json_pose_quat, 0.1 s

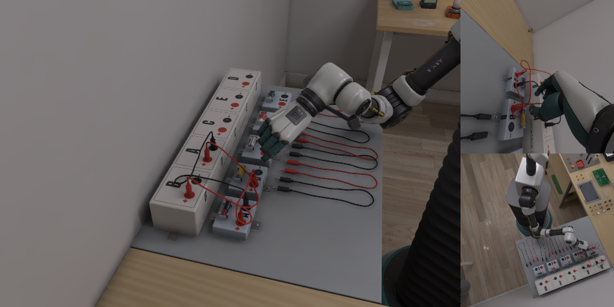R 557 -379 946, 36 -36 -86, 92 29 26, 13, tips 15 27 124, 15 67 125, 7 44 74, -10 40 66, -21 39 60. Base. Camera 1112 161 1576, -49 -60 -63, -77 64 -2
{"arm": {"position": [0.557, -0.379, 0.946], "rotation": [0.260, 0.596, 0.759, -0.033], "gripper": 0.013, "thumb": [0.015, 0.027, 0.124], "index": [0.015, 0.067, 0.125], "middle": [0.007, 0.044, 0.074], "ring": [-0.010, 0.040, 0.066], "little": [-0.021, 0.039, 0.060]}, "base": [0.000, 0.000, 0.000]}

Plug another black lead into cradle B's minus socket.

{"arm": {"position": [0.531, -0.366, 0.915], "rotation": [0.306, 0.504, 0.800, -0.108]}}
